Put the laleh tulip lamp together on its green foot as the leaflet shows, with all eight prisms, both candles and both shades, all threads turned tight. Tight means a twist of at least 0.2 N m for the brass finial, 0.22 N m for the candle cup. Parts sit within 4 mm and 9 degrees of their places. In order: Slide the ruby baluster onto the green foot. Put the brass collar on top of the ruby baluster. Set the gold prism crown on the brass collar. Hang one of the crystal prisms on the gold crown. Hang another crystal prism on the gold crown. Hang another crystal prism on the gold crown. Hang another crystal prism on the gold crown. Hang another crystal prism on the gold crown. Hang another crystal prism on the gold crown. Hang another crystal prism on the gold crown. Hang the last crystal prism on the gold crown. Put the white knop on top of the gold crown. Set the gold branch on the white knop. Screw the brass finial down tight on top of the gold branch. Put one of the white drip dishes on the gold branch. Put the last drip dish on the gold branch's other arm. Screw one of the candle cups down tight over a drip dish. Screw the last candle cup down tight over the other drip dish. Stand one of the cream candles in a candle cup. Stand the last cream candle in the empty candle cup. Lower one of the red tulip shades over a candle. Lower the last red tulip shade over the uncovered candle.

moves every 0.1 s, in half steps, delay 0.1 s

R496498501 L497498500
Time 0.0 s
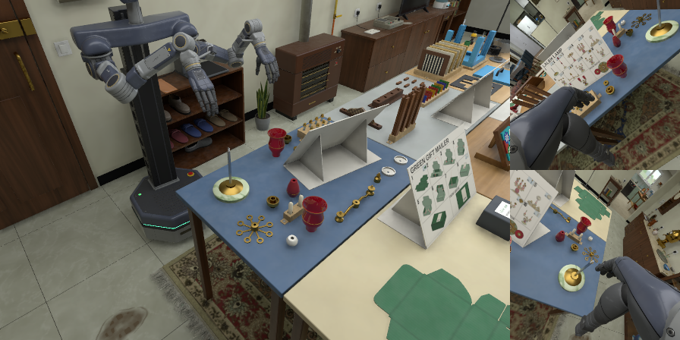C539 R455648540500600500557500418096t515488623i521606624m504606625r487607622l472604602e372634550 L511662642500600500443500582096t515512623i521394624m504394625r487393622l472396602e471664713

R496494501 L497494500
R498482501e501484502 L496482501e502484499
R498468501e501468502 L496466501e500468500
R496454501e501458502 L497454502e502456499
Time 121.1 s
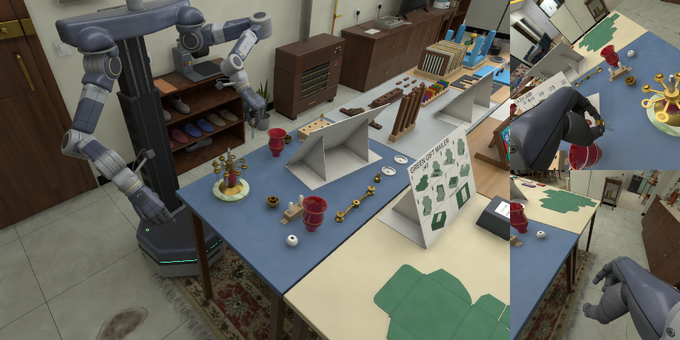C539 R433689434532591525560501420025t515519624i515574625m507544574r490540566l479539559e351664489 L499667539502600498422503562001t517465624i518443625m507456563r490457556l478458551e513601622

L427510430498516501500e492494423
L432514436498514501500e485496423
L451520454500512500500
L474524472500508500500
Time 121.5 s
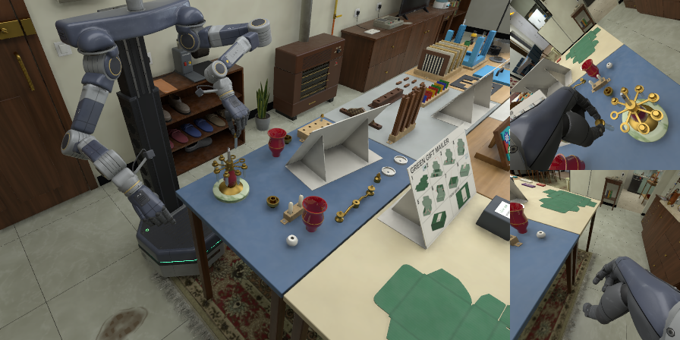C539 R433690434532591525560501420025t515519624i515574625m507544574r490540566l479539559e351664489 L481669523502600498431503572001t517465624i518443625m507456563r490457556l478458551e512604603

L492518486
hold
L501504497
hold
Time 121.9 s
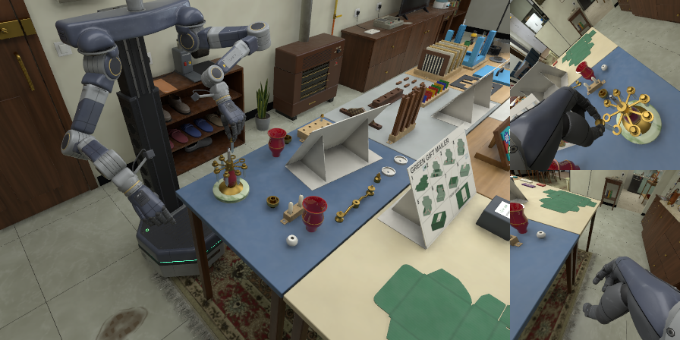C539 R433689434532591525560501420025t515519624i515574625m507544574r490540566l479539559e351664489 L479672521502600497433503574001t517465624i518443625m507456563r490457556l478458551e511606598

hold
hold
hold
L502504495
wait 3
L503516497
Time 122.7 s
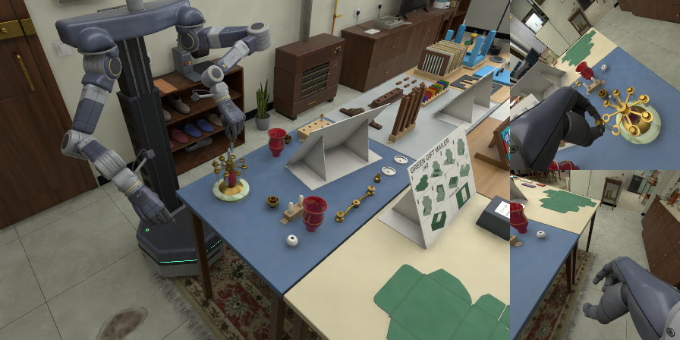C539 R433689434532591525560501420025t515519624i515574625m507544574r490540566l479539559e351664489 L478672520502600497433503574001t517465624i518443625m507456563r490457556l478458551e511606598

L502530495
L502536495502500499500
L501538497e499496492
L501550497
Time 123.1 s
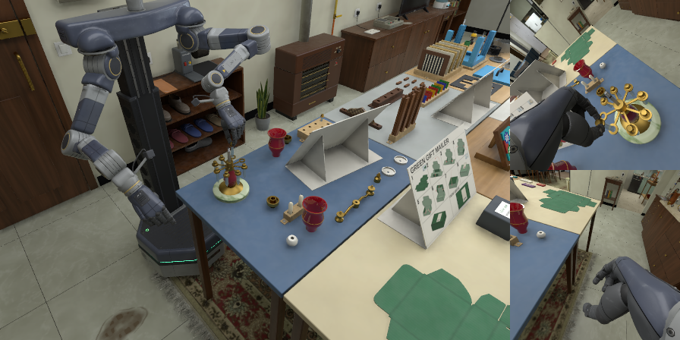C539 R433689434532591525560501420025t515519624i515574625m507544574r490540566l479539559e351664489 L478678520503600498433503574001t517465624i518443625m507456563r490457556l478458551e511609597

L501560497
L503556497
L503544497
L501526497
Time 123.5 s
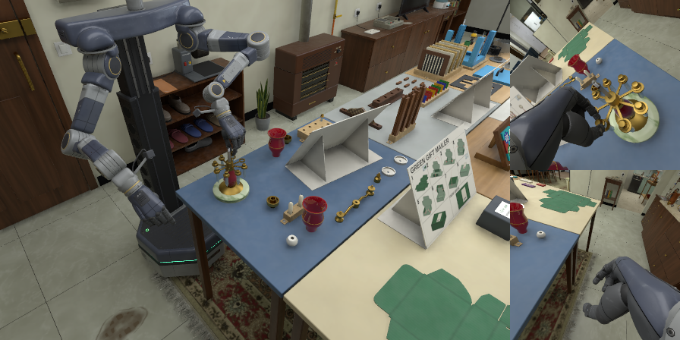C539 R433689434532591525560501420025t515519624i515574625m507544574r490540566l479539559e351663489 L478688520502600498433503574001t517465624i518443625m507456563r490457556l478458551e510615596

L501512497
Le502482499
hold
L501506497503500501500
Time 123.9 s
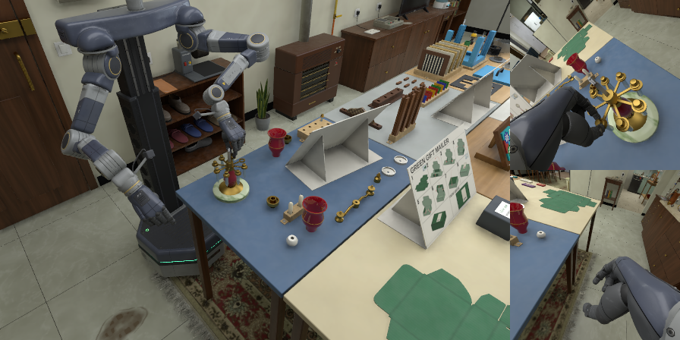C539 R433689434532591525560501420025t515519624i515574625m507544574r490540566l479539559e351663489 L478690520503600498433503574001t517465624i518443625m507456563r490457556l478458551e510616595

hold
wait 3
L504506498
hold
hold
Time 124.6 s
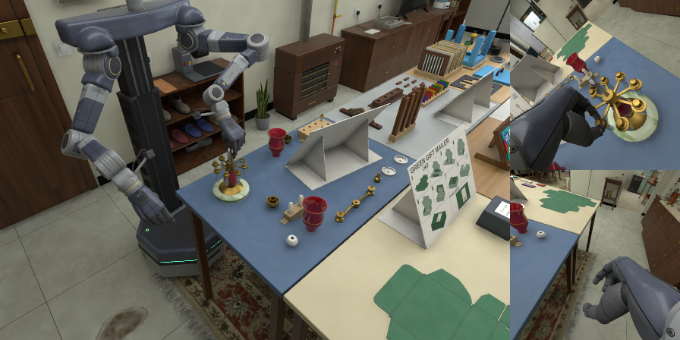C539 R433689434532591525560501420025t515519624i515574625m507544574r490540566l479539559e351663489 L478690520502600498433503574001t517465624i518443625m507456563r490457556l478458551e510616595

hold
Lt501493498i500508497
Lt499500500i500501500
Lt500502500i500498500
Lt500502500i500497500
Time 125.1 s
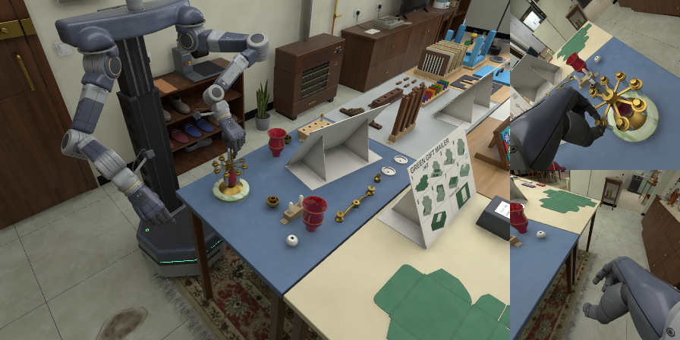C539 R433689434532591525560501420025t515519624i515574625m507544574r490540566l479539559e351663489 L478690520502600499433503574002t517466624i517442625m507456563r490457556l478458551e510616595

L503494497t500503500i500496500
L504480498t500505500i500494500m500501503r500501502l500501501
L506468504t499504500i499495500m500500506r500504504l500500503
L514462511500498500500i498496500m500502507r500501505l500501503
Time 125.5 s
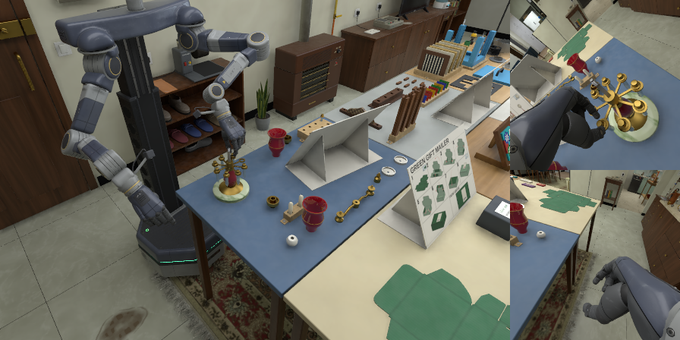C539 R433689434532591525560501420025t515519624i515574625m507544574r490540566l479539559e351663489 L478688520502600498433503574008t516470624i517438625m507456564r490457556l478458551e510614595

L534468531500496500500t499501500m500500506r500501503l501502506e513454549
L556480552503494501500m500500502r500499505
L570494563503494501500m500500502l500500503
L575504569501492502500m500500502l500500502e507468609
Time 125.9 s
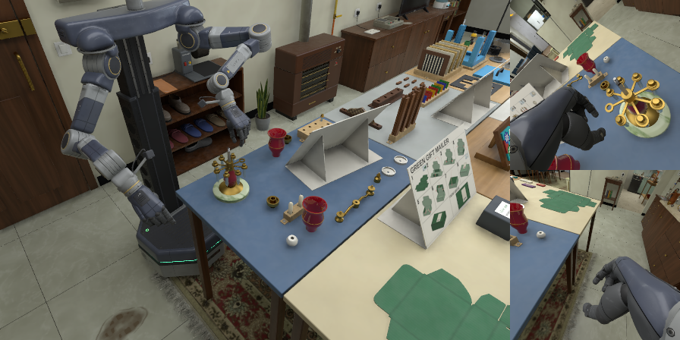C539 R433689434532591525560501420025t515519624i515574625m507544574r490540566l479539559e351663489 L485680528503600499431503572012t516472624i515434625m507457571r490459562l479460557e513608605

L576510571501492502500r500500502e499468615
L577512569501494502500m500500502e490470619
L577514569501492502500m499499502r500501501e482470616
L577514569501492502500r500501501l501501501e473470611
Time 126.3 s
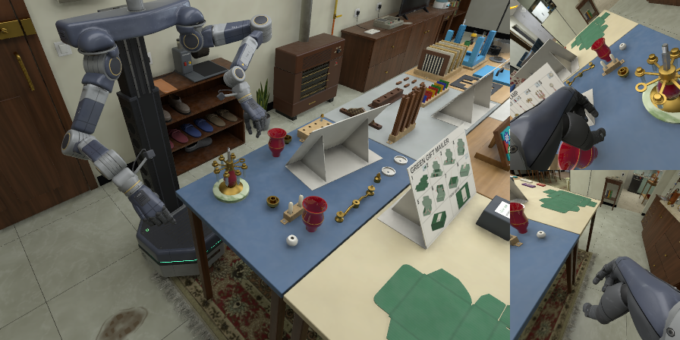C539 R433689434532591525560501420025t515519624i515574625m507544574r490540566l479539559e351664489 L501681544502600499427502568012t516472624i515434625m507457573r490459565l478460559e513605626

L578516570501492502500e466468614
L578516572501492502500e459466608
L580514571502492499500e454466604
L580514571502494499500e450466595
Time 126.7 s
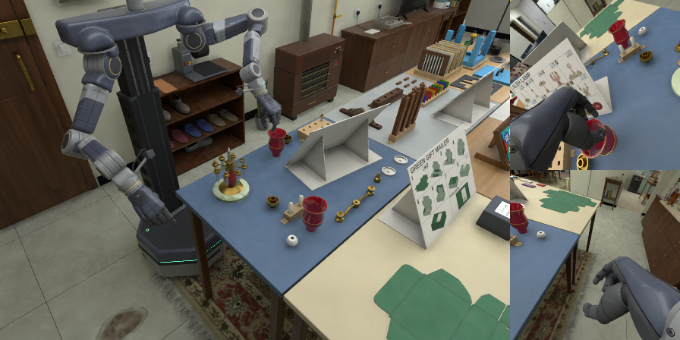C539 R433689434532591525560501420025t515519624i515574625m507544574r490540566l479539559e351663489 L518683560501600499423502563012t516472624i515433625m506456574r490460566l479461560e509601643

L578514572501494502500e447462587
L578514572501492502500e447462583
L581514573500492500500e449462571
L584514574500492500500e450462564
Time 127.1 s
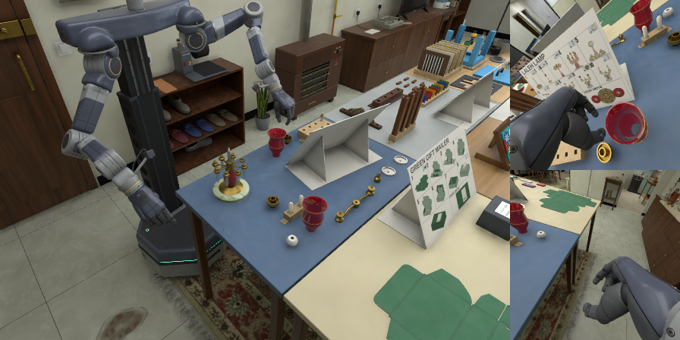C539 R433689434532591525560501420025t515519624i515574625m507544574r490540566l479539559e351663489 L534686577501600500419501559012t516472624i515433625m506456574r490460566l479461560e504596652

L582514575501492502500e450478569
L581512573501492502500e449492573
L584512574500492500500e450510575
L582512575500492500500e448516576
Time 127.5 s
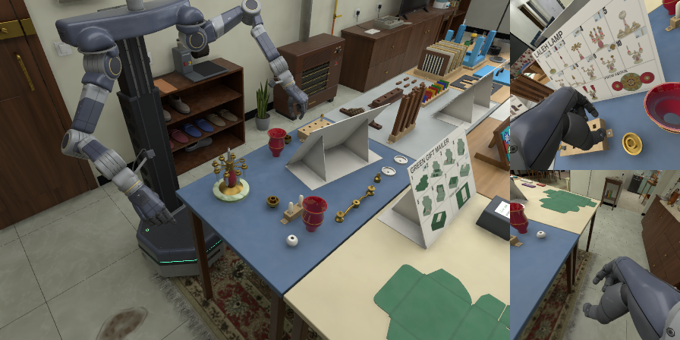C539 R433689434532591525560501420025t515519624i515574625m507544574r490540566l479539559e351664489 L550688593501600500416500554012t516472624i515433625m506456574r490460566l479461560e501595657

L580514576500492500500
L582512575500494500500
L584512574502494499500
L583514573501492497500e465526544
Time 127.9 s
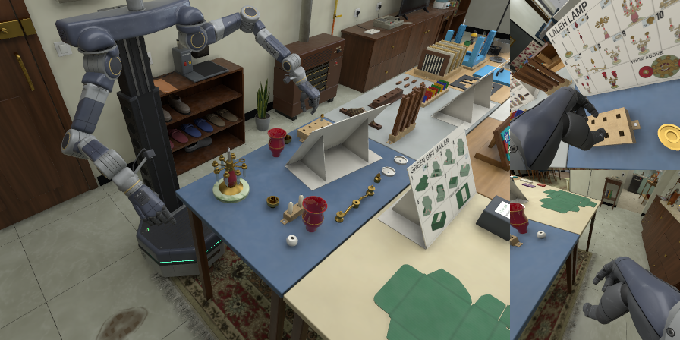C539 R433689434532591525560501420025t515519624i515574625m507544574r490540566l479539559e351664489 L567691610499600499413500549012t516472624i515433625m506456574r490460566l479461560e499606664

Re468516527 L581518569501492497500e470530535
L577522564502494499500e474534529
L563526553500494500500e477526526
L547528536
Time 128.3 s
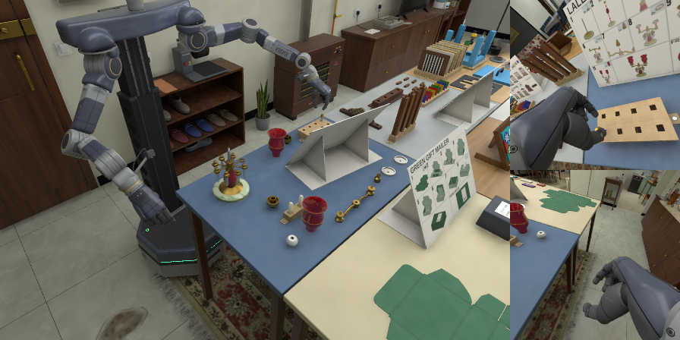C539 R433689434532591525560501420025t515519624i515574625m507544574r490540566l479539559e351663489 L581693623500600500411500545012t516472624i515433625m506456574r490460566l479461560e500619662

L528518518
hold
hold
hold
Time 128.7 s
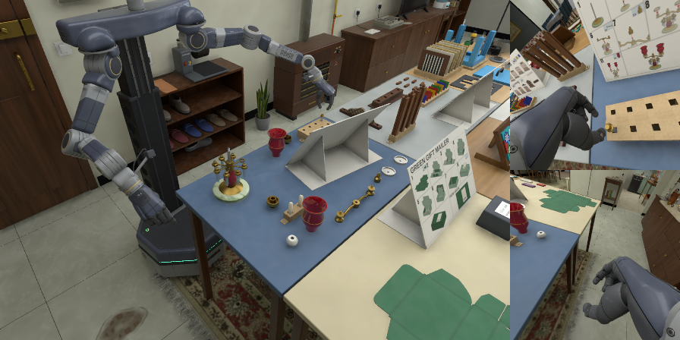C539 R433689434532592525560501420025t515519624i515574625m507544574r490540566l479539559e351664489 L588697630500600500410500543012t516472624i515433625m506456574r490460566l479461560e501624659

hold
hold
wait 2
L509502500
hold
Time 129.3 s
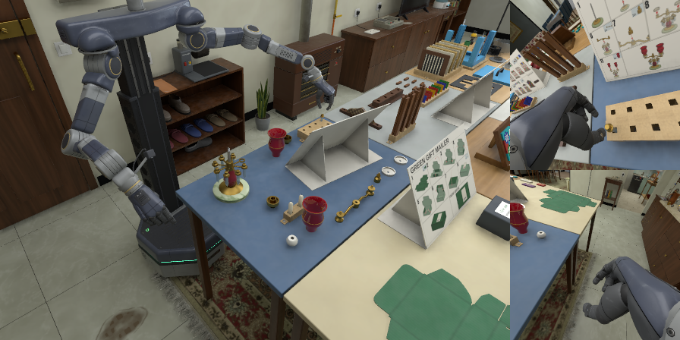C539 R433689434532591525560501420025t515519624i515574625m507544574r490540566l479539559e351663489 L587697630500600500410500543012t516472624i515433625m506456574r490460566l479461560e501624659

hold
hold
L509524500502498499500
L510544502
L512552501
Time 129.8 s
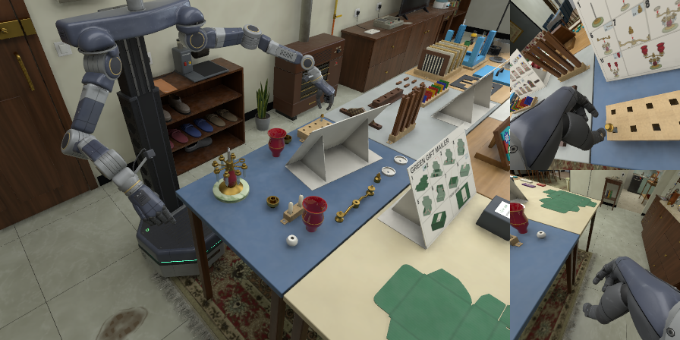C539 R433689434532591525560501420025t515519624i515574625m507544574r490540566l479539559e351663489 L587699630500600500409500543012t516472624i515433625m506456574r490460566l479461560e501624659

L512548501
L511530500
L511512500
hold
